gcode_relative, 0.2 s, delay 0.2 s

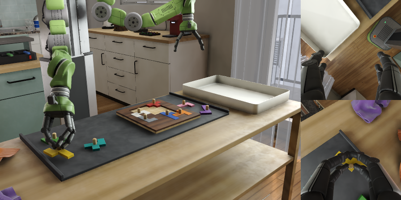R 449 -541 57, 34 -46 -82, -81 -59 0, 0, tips 18 -8 146, 18 5 146, -18 13 147, -18 -12 147. L 401 407 216, 9 -7 -99, -85 -52 -4, 126, tips 18 74 147, 18 -74 147, -18 -74 147, -18 74 147. Base. Camera 1186 -1064 484, -55 77 -32, 82 58 -2

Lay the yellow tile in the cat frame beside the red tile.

T1 G91 G1 X9.5 Y28.6 Z18.0 A0.0 B0.0 C-0.8 S0.0
